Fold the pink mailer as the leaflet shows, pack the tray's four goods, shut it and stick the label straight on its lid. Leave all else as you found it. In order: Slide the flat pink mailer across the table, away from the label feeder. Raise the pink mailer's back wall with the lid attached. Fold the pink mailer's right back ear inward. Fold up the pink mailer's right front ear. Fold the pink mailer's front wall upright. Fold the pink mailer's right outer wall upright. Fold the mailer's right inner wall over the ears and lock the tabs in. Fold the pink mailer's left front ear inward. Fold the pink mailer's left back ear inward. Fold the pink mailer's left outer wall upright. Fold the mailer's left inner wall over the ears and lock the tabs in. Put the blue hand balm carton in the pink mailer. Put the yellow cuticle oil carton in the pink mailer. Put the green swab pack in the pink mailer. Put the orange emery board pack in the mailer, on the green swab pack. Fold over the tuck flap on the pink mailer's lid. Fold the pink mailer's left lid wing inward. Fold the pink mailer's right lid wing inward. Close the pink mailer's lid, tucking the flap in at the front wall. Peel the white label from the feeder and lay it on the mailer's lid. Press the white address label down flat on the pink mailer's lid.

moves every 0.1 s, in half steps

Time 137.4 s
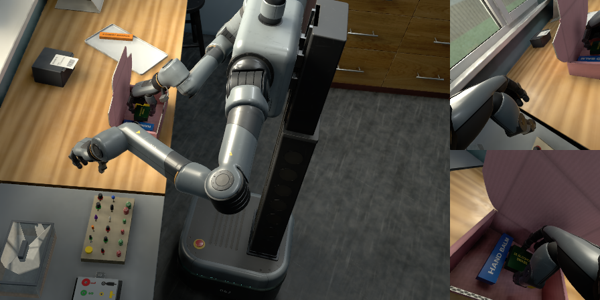C548 R467828575500600500403500524029t517514624i526575625m506544572r487540564e540790645 L442809496506600507581500442039t516481624i526426625m506426625r485425621e533743432

R502556508
R501530502
R500512500
hold
hold
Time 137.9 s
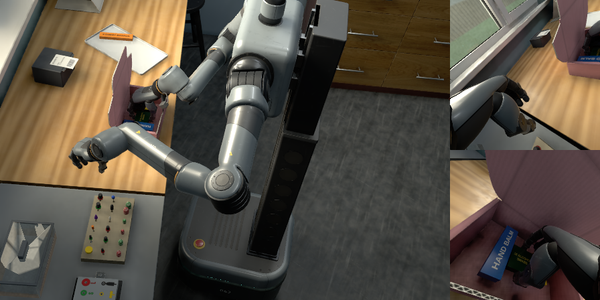C548 R467834575500600500403500524029t517514624i526575625m506544572r487540564e542790645 L442809496506600507581500442039t516481624i526426625m506426625r485425621e533743432

hold
Rt500501500i500499500
Rt500499500i500501500
Rt500498500i500502500
Rt500497500i500503500
Rt500497500i500503500
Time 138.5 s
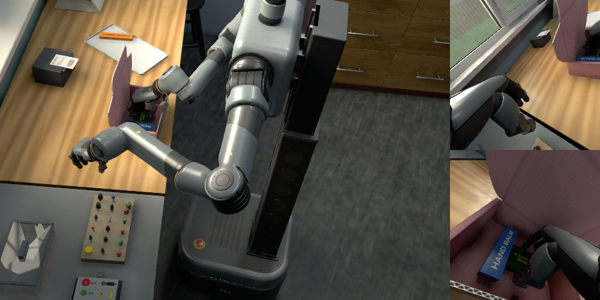C548 R467834576500600500403500524031t517512624i526576625m506544572r487540564e542790645 L442809496506600507581500442039t516481624i526426625m506426625r485425621e533743432

Rt500495500i501509500m500500501
Rt500498500i501509500r500500501
Ri501508500m500500502r500500502
Ri500505500
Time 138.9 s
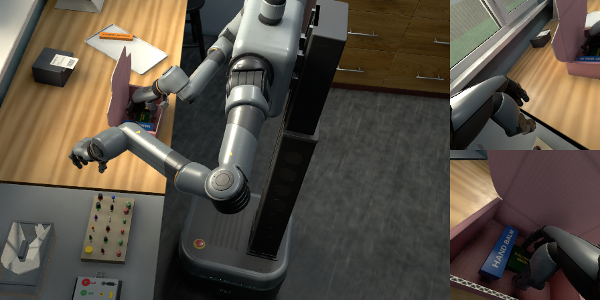C548 R467834576500600500403500524039t517509624i527584625m506543573r487540565e542790645 L442809496506600507581500442039t516481624i526426625m506426625r485425621e533743432

R500498500
R501490502
R500470500t500502500i500498500
R498426492i500497500m500500499r500500499e479494497
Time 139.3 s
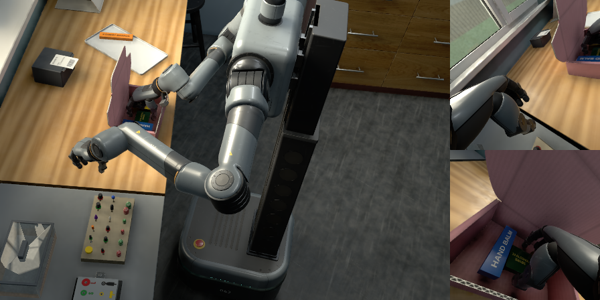C548 R467831576500600500403500524039t517509624i527587625m506544574r487540566e542790645 L442809496506600507581500442039t516481624i526426625m506426625r485425621e533743432

R501394497501500502500t500499500i500499500m500500501r500500501e471492497
R519408546509514513500t500501500i500499500m500500499r500500499e505490522
R537436596519528524500t500498500m500500501r500500501e542484548
R537450618521538532500t501500500i500498500m500500499r500500499e555480555
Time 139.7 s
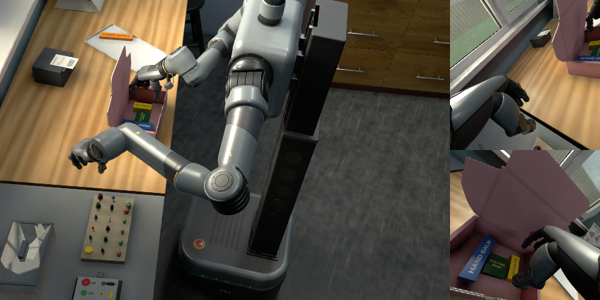C548 R470812585491599507406489533038t517510624i527585625m506544574r487540566e543788650 L442809496506600507581500442039t516481624i526426625m506426625r485425621e533743432

R523460621516542537500m500500499r500500499e556476553
R503484622509544536500t500501500m500500498r500500498e559474551
R489504624503544532500t500499500m500500501r500500501e558472545
R480518624496542527500e556472539
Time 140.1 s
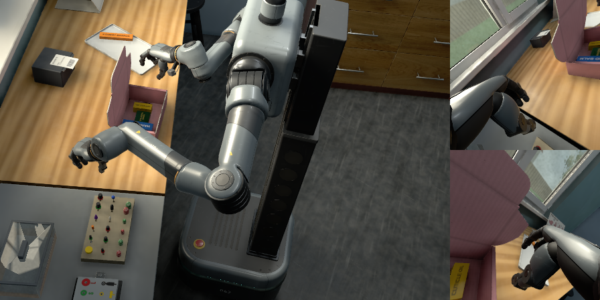C548 R471807612471594519427465559037t517510624i527583625m506543573r487540565e556782661 L442809496506600507581500442039t516481624i526426625m506426625r485425621e533743432

R472524626488538522500e548472532
R466524623480536514500e535476525
R460520621478536509500e520482517
R452514618475536504500e503490510
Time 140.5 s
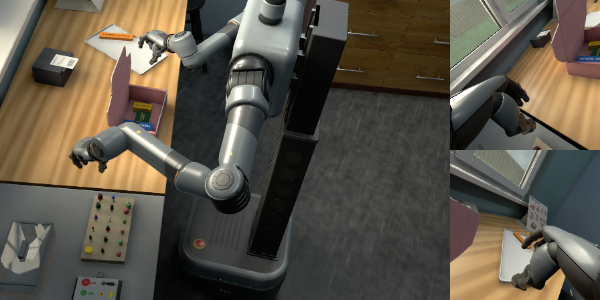C548 R464812639465592516451467581038t517509624i527583625m506544575r487540567e564776667 L442809496506600507581500442039t516481624i526426625m506426625r485425621e533743432

R445510617473538500500e485498501
R435504616471540497500e459504494
R428500610470542495500e434506489
R418496604471546492500e406506482
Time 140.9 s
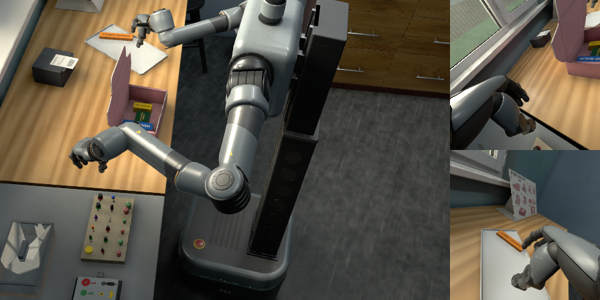C548 R451814664471595506478487597038t517509624i527583625m506544575r487540567e556777666 L442809496506600507581500442039t516481624i526426625m506426625r485425621e533743432

R416498596474546488500e387498476
R427512591481544489500e393488475
R445522582487538493500
R466518553493524495500
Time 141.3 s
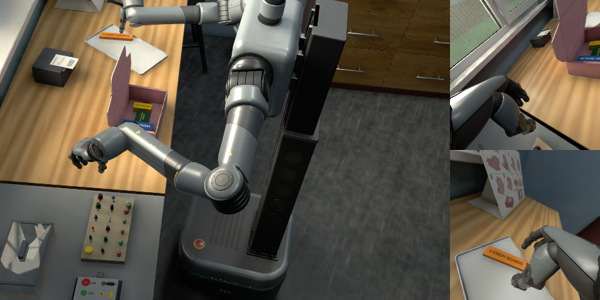C548 R435816684478598499510503599038t517509624i527583625m506544575r487540567e534775661 L442809496506600507581500442039t516481624i526426625m506426625r485425621e533743432

R483508524496512497500
hold
R498500501
hold
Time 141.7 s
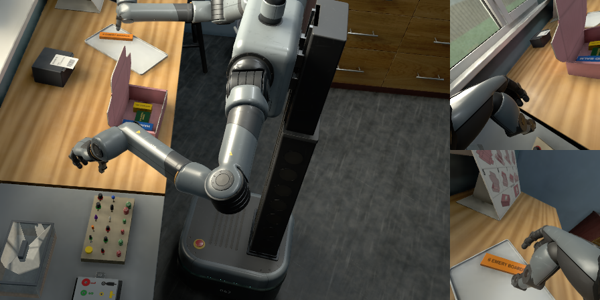C548 R433817687480598499515504599038t517509624i527583625m506544575r487540567e530774660 L442809496506600507581500442039t516481624i526426625m506426625r485425621e533743432

hold
R494514501t500502500i500497500
R487526502t500504500i500495500
R484532504
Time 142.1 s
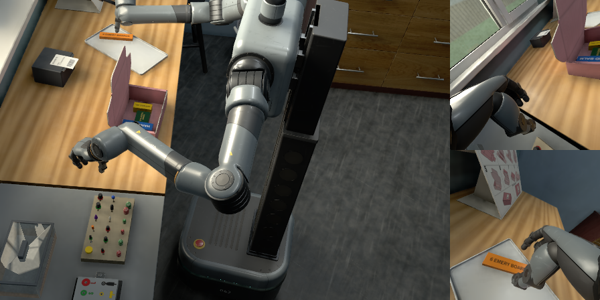C548 R432821688480598499515504599034t517511624i527579625m506544575r487540567e529774659 L442809496506600507581500442039t516481624i526426625m506426625r485425621e533743432

R485532505500498500500t500503500i500495500
R484532504t500503500i500495500
R484534504i500495500
R490546503t499503500i499495500
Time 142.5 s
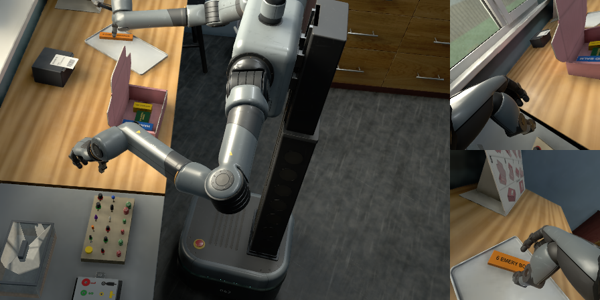C548 R428829689480598499514504599028t517514624i526574625m506544575r487540567e525774656 L442809496506600507581500442039t516481624i526426625m506426625r485425621e533743432

R500554500t499504500i499495500
R504536500t500504500i500495500
R503512501t500505500i499495500
Rt500505500i499495500
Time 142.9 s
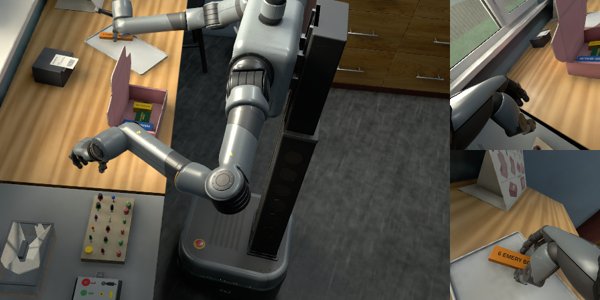C548 R429834689479598499514504599020t517519624i525569625m506544575r487540567e524776654 L442809496506600507581500442039t516481624i526426625m506426625r485425621e533743432

Rt500505500i499494500
Rt500505500i499493500
Rt500505500i499493500
Rt500501500i500496499
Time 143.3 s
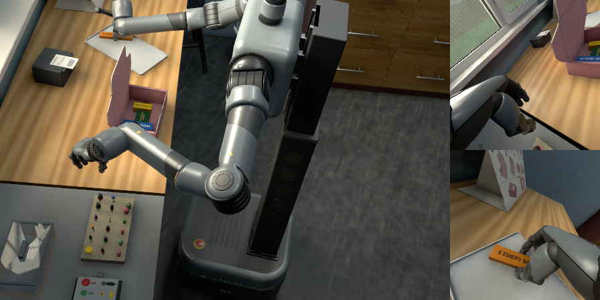C548 R429834689479598500514503599015t517523624i525566626m506544575r487540567e525776654 L442809496506600507581500442039t516481624i526426625m506426625r485425621e533743432

R501506497t500504499i499494498m500500499r500500499
R501500497m500500497r500500497
R501488497t500506499i499493498
R500466500t501506499m500500497r500500497
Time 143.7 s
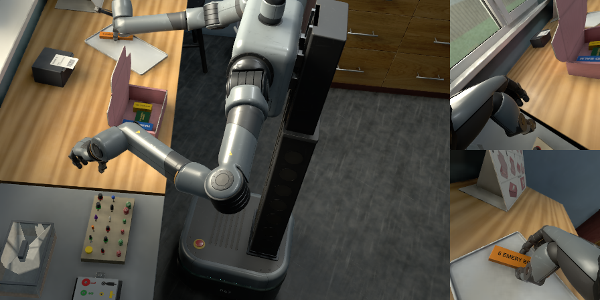C548 R429833689480598499514504599014t516523624i525564625m506544572r487540564e525776654 L442809496506600507581500442039t516481624i526426625m506426625r485425621e533743432

R500442500e505486520
R500418500e505480524
R500410500e502480521
R500440500
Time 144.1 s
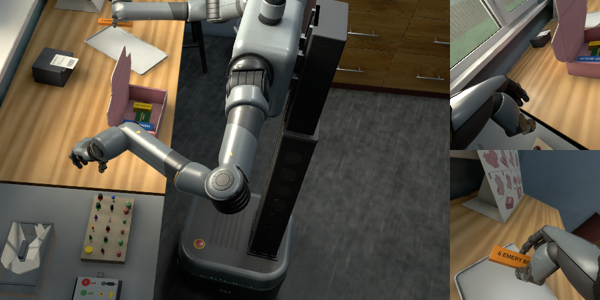C548 R428816689479598499514504599014t516523624i525564625m506544570r487540562e526772659 L442809496506600507581500442039t516481624i526426625m506426625r485425621e533743432

hold
hold
hold
R500500500
hold
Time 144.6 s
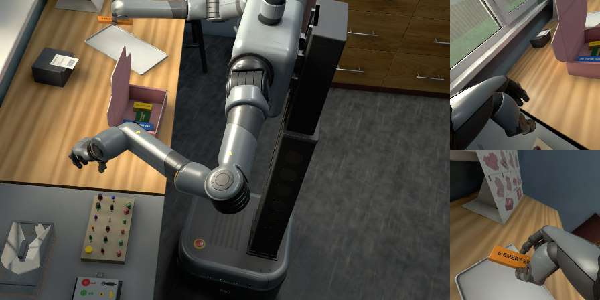C548 R428815689480598499514504599014t516523624i525564625m506544570r487540562e526772659 L442809496506600507581500442039t516481624i526426625m506426625r485425621e533743432

R519496475501492502500
R553490433503476501500
R580484406506466504500
R594484397510464506500e608522524
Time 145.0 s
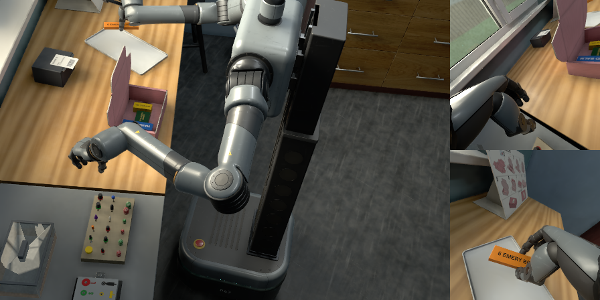C548 R438813677478598498500502600014t516523624i525564625m506544570r487540562e539776662 L442809496506600507581499442039t516481624i526426625m506426625r485425621e533743432

R599490399515466508500e610510523
R600494400519466511500e607502518
R600496400524468512500e600496512
R598496397531472518500e584494507
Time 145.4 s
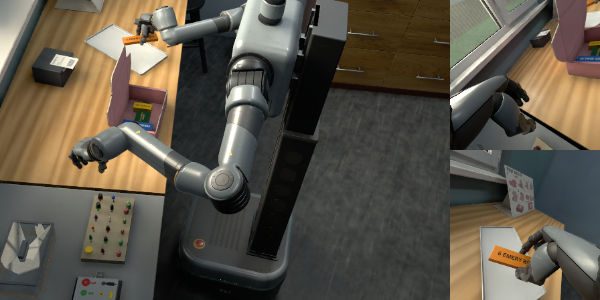C548 R459811655470595506475486596014t516523624i525564625m506544570r487540562e562777666 L442809496506600507581500442039t516481624i526426625m506426625r485425621e533743432

R593492391542474521500e557498498
R584486382550476520500e521514485
R560484371538468505500e492522479
R528488365510454479500t502506499m500500499r500501500e470520481
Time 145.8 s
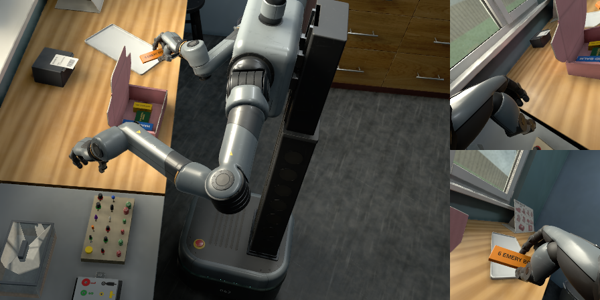C548 R476808630456586527460455580014t516523624i525564625m506544570r487540562e568779664 L442809496506600507581500442039t516481624i526426625m506426625r485425621e533743432

R497498369487448462500e456522480
R478512372475450459500e448530468
R469520372470456463500e440534456
R465520372472462471500e435534447
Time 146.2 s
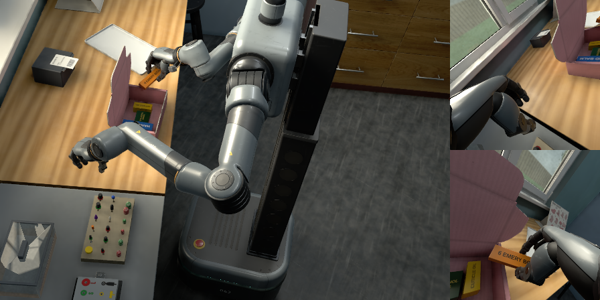C548 R474810602476597501425481564014t517523624i525564625m506544570r487541562e557786657 L442809496506600507581500442039t516481624i526426625m506426625r485425621e533743432

R463520373474466475500e434530441
R462520371475468477500e432526436
R472538404480478483500e459516454
R489574461490490494500e500508487
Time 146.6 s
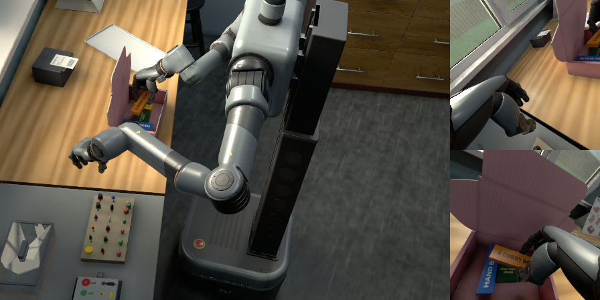C548 R467816576494598481412504547014t517523624i525564625m506544570r487541562e544791645 L442809496506600507581500442039t516481624i526426625m506426625r485425621e533743432

R500580496e521504505
R502558504e518502504
R501530502
hold
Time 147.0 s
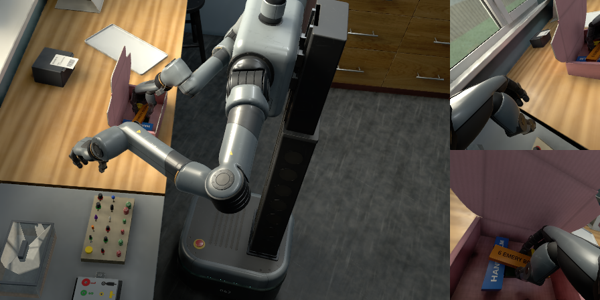C548 R467828575494598479412504546014t517523624i525564625m506544570r487541562e547791645 L442809496506600507581500442039t516481624i526426625m506426625r485425621e533743432

R500506500
hold
hold
R500500500500500500500
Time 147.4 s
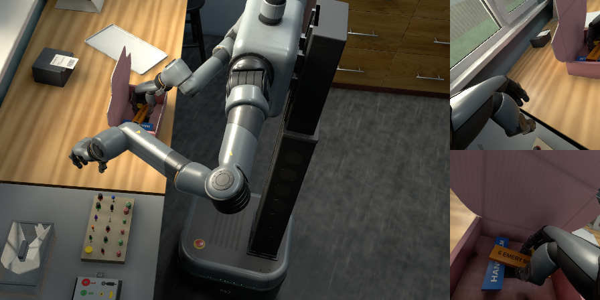C548 R467828575494598479411504546014t517523624i525564625m506544570r487541562e548791645 L442809496506600507581500442039t516481624i526426625m506426625r485425621e533743432

hold
hold
hold
R500500500
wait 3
Rt501504499i500496499
R500504500t500501500i500499500
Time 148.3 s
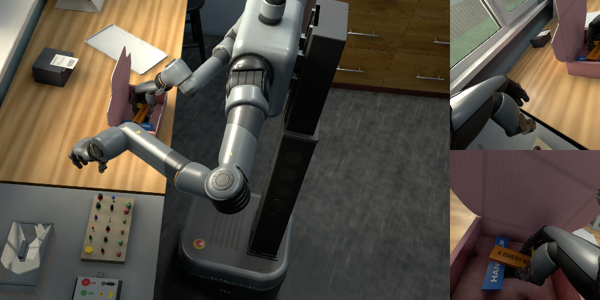C548 R467828575494598479412504546015t517523624i525564625m506544570r487541562e547792645 L442809496506600507581500442039t516481624i526426625m506426625r485425621e533743432

R500506500t500499500i500501500
Rt500499500i500502500
R500502500502500499500t500498500i500502500
Rt500498500i500502500
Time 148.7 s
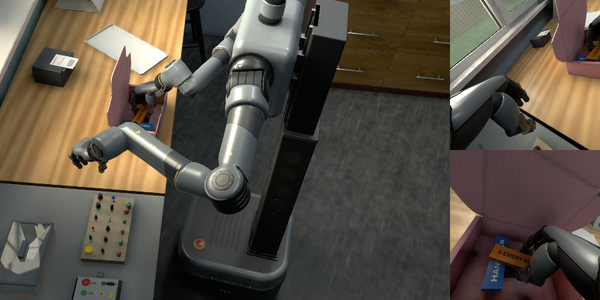C548 R467829575494598480412504546018t516521624i525566625m506544570r487541562e547792645 L442809496506600507581500442039t516481624i526426625m506426625r485425621e533743432

Rt501495500i501508500m500500501r500500501
Rt500495500i501509500m500500503r500499502
Rt500498500m500500504r500499503
Rr500499503
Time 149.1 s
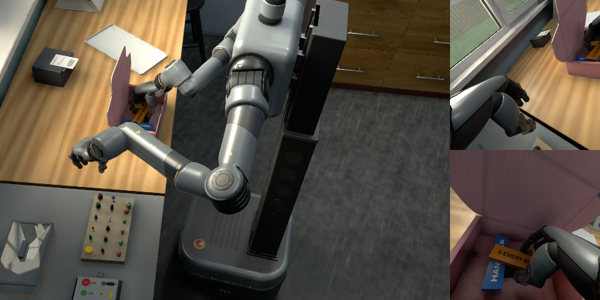C548 R467829575494598480412504546026t517517624i526575625m506543573r487540565e547792645 L442809496506600507581500442039t516481624i526426625m506426625r485425621e533743432

Rm500500502r500500502
hold
R500498500m500500501
R501490502
R502472499
R499424494
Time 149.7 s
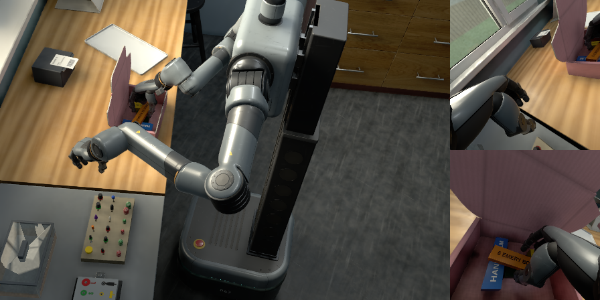C548 R467826575494598480411504546026t517517624i526576625m506543575r487540566e547792645 L442809496506600507581500442039t516481624i526426625m506426625r485425621e533743432

R503392505498500496500e470496495
R522430565500502482500e506486530
R541486625500506469500e551476562
R547504642500506460500i500499500e561472563
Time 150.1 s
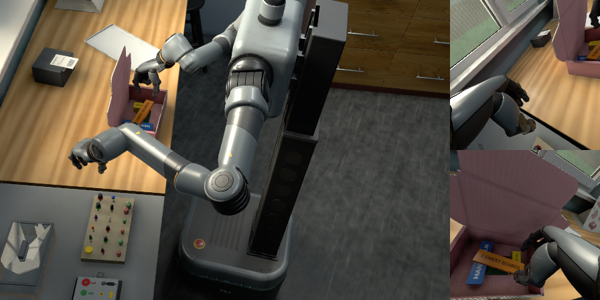C548 R472812588506598479414515548026t517517624i526576625m506543575r487540566e549789651 L442809496506600508581500442039t516481624i526426625m506426625r485425621e533743432

R539502635499502458500e548470550
R511514629501490462500e529466548
R482528628503474474500
R457522618504454503500
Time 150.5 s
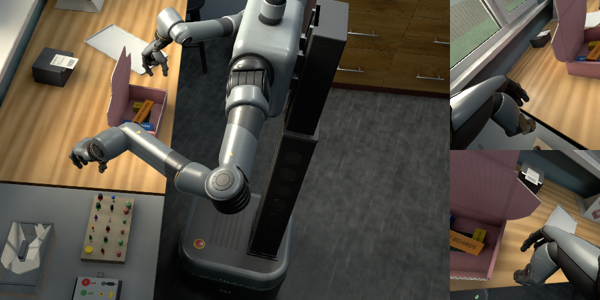C548 R476815617532593481417537541026t517517624i526575625m506543575r487540566e557781662 L442809496506600507581500442039t516481624i526426625m506426625r485425621e533743432

R447506608503440528500
R463488599502438539500
R484474598501438542500
R503464604494440537500
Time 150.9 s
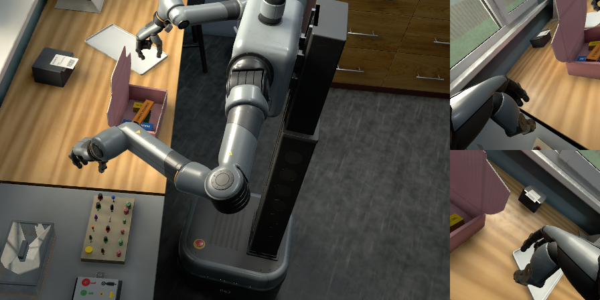C548 R467814640514599493401514500026t517517624i526575625m506543575r487540566e570769672 L442809496506600507581500442039t516481624i526426625m506426625r485425621e533743432

R512462599490446530500
R508474561493468517500
R503492519498490505500
hold
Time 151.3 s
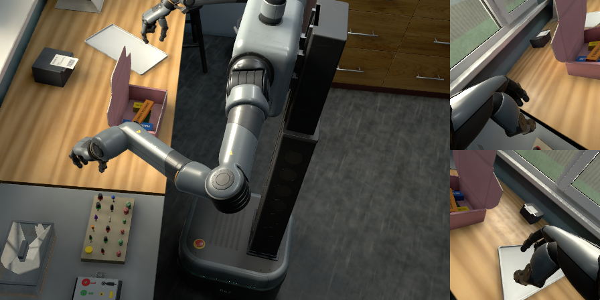C548 R469808654502600491403500474026t517517624i526575625m506543575r487540566e579758677 L442809496506600507581500442039t516481624i526426625m506426625r485425621e533743432

hold
hold
hold
hold
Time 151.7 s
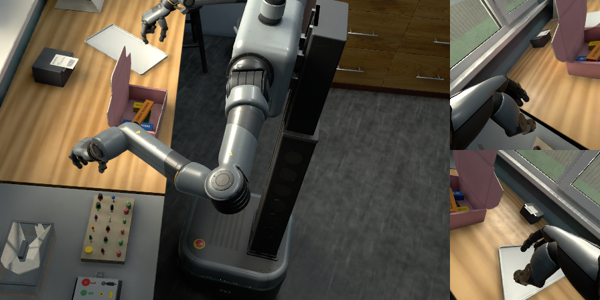C548 R468809654502600491403500475026t517517624i526575625m506543575r487540566e579758676 L442809496506600507581500442039t516481624i526426625m506426625r485425621e533743432

R503500501
hold
R500500500
hold
hold
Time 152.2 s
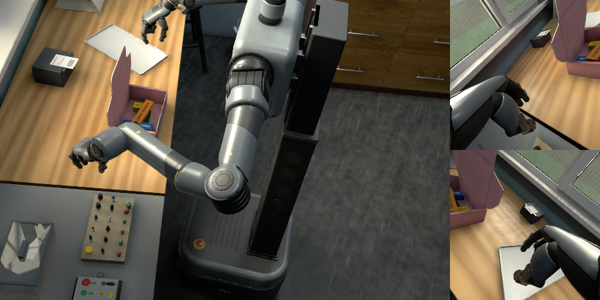C548 R469809654502600491403500475026t517517624i526575625m506543575r487540566e579758676 L442809496506600507581500442039t516481624i526426625m506426625r485425621e533743432

B495500500
B483500500
B468500502
B455500506
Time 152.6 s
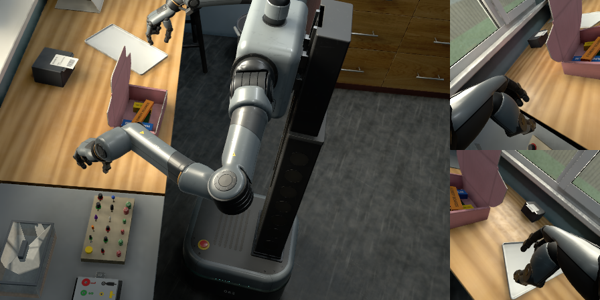C548 R475809654503600491403501476026t517517624i526575625m506543575r487540566e587758675 L447810496506600507581499441039t516481624i526426625m506426625r485425621e538743431

B448499508
B446499507
B449499505
B459499504
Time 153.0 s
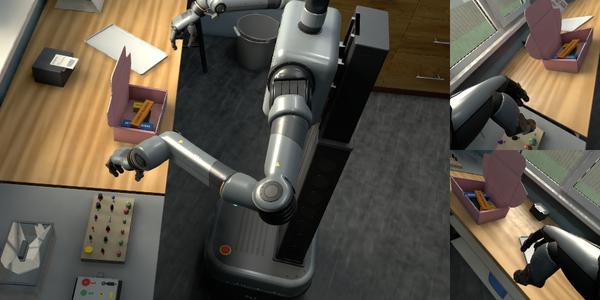C548 R498808648502600491403500475026t517517624i526575625m506543575r487540566e609758671 L472809490505600507581500442039t516481624i526426625m506426625r485425621e562743427

B473499503
hold
hold
hold
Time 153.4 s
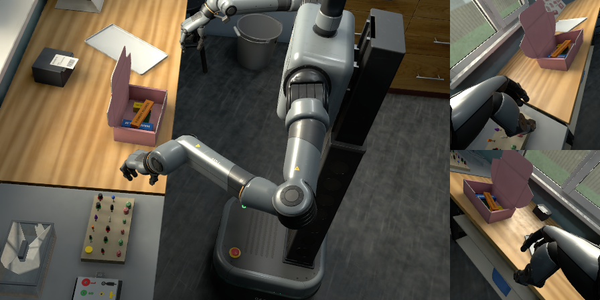C548 R504808646502600491404500474026t517517624i526575625m506543575r487540566e614758670 L479809488505600507582500443039t516481624i526426625m506426625r485425621e570743425

hold
hold
hold
hold
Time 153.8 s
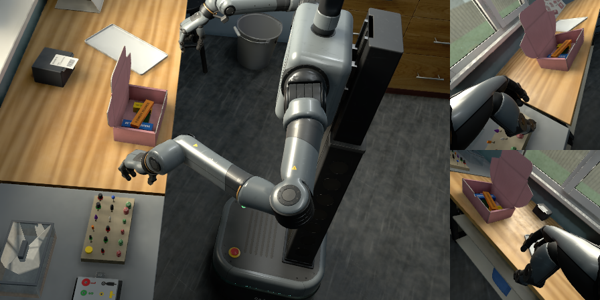C548 R504808647502600491403500474026t517517624i526575625m506543575r487540566e614758670 L479809488505600507582500443039t516481624i526426625m506426625r485425621e570743425

hold
hold
hold
B500500500
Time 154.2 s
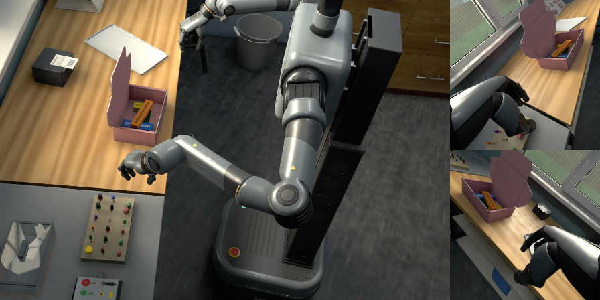C548 R504809647502600491403500474026t517517624i526575625m506543575r487540566e615758670 L478809489506600507582500442039t516481624i526426625m506426625r485425621e569743425

Lt500503500i500495501m500504498r500501500
Lt500513501i501485502m500517487r501514494
Lt500524500i502477501m500529468r502529477
Lt501526498i502479498m500523460r502531458
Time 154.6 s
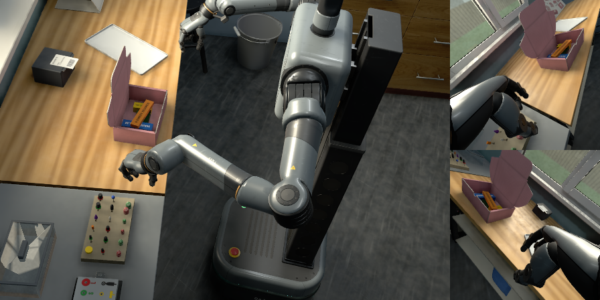C548 R504809647502600491403500474026t517517624i526575625m506543575r487540566e615758670 L478809489506600507582500442050t516494625i527410627m506445609r486442612e569743425

Lt501519497i502485497m500511467r501517457
Lm500503486r500505472
Lt500504499m500501494r500500490
Lm500500497r500500496
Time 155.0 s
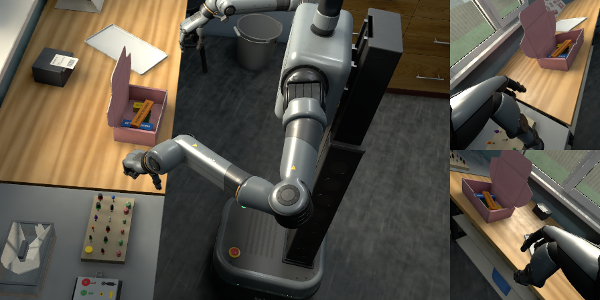C548 R504809647502600491403500474026t517517624i526575625m506543575r487540566e615758670 L478809489506600507582500442070t517513622i529395624m506457578r487460569e569743425

R497500495500496500500t500503500i500496500 L499496507
R479502472498480501500t500505500i499494500 L498474541500506500500
R460504448497462504500t500505500i499494500 L496450576500510500500
R451506439496454504500t500505500 L494440595500512500500
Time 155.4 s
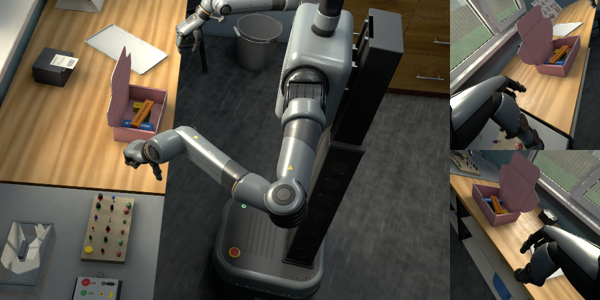C548 R500809641503600490408498460019t517521624i526569625m506543575r487540566e608759671 L478803497506600507580500439071t517513622i529395624m506456575r487460567e565744426

R451506438495454503500t500501500i500497500 L495440597500512500500
R451504435495454503500t500505499i499494498m500500499r500500499 L497438596500512500500
R453504434494452505500t500502500i500500499m500500501r500500501 L497436596500512500500
R453504434494452505500i500502500m500500501r500500501 L496438594500512500500
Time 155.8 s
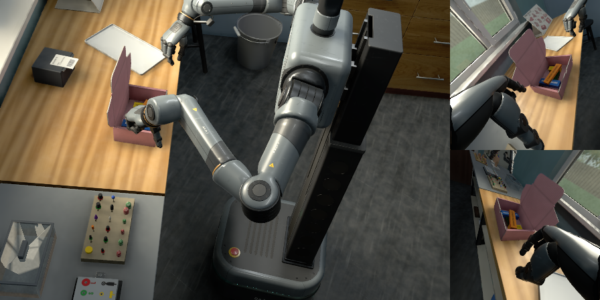C548 R489810627504599488428494431012t517525623i525564624m506543574r487540566e590764669 L476790518506600506574499433071t517513622i529395624m506456575r487460567e550748432

R451506435496452504500 L495438597502512499500
R451506435496454504500 L495438597502512499500
R453506434496454504500 L496438594500512500500
R453500434496452504500 L494438595501512502500
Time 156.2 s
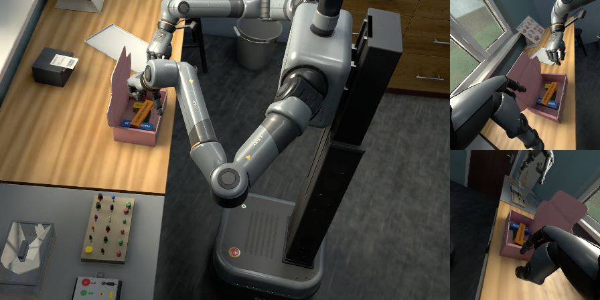C548 R479812612505599486458489410014t517525624i525567625m506543575r487540567e570767661 L475777539507600505567499426071t517513622i529395624m506456575r487460567e532751443

R453496434495454503500 L486442597503510501500
R459512445496462504500 L454466586
R467534461498470505500 L421490578
R480550483499482503500 L402490581
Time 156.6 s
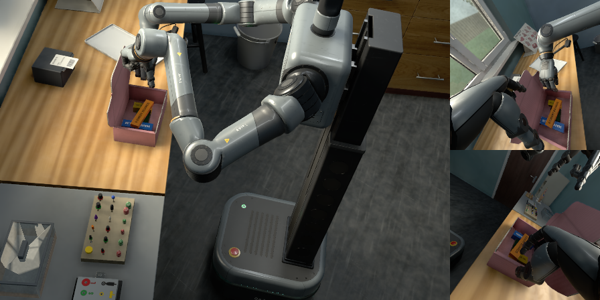C548 R470815600507599485486486402014t517525624i525567625m506543575r487540567e553767649 L466769558508600505564499423071t517513622i529395624m506456575r487460567e516750461

R492556502501494502500 L406484581
R491554509500500504500 L450510548501500502500
R487546505501502506500 L495546507
R489540496 L501562488
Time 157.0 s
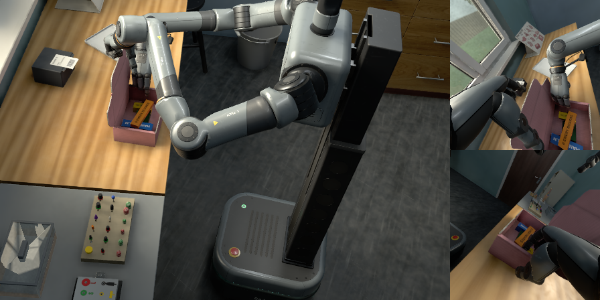C548 R467827601505599485489485402014t517525624i525567625m506543575r487540567e550769644 L454772570508600505564499423071t517513622i529395624m506456575r487460567e510749474

R495538489 L495558489
R501538497m500501503 L522534495
Rm500501507 L560512499
Rm500501509 L573500494
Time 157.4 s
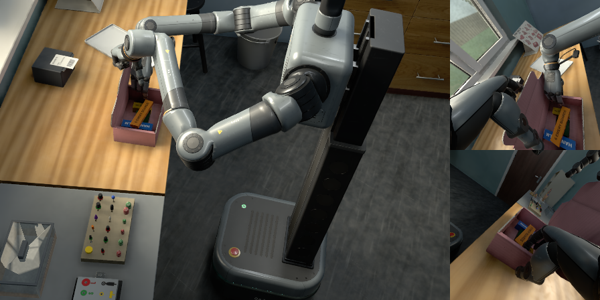C548 R466828599502599485490485402014t517525624i525567625m506543568r487540567e549770643 L461779568507600506564500423071t517513622i529395624m506456575r487460567e514754470

R502532504m500501510 L568502493
Rm500502511 L555522494497502499500
Rm500502512 L545544500496504497500
Rm500502513 L532560502504496496500i499506502
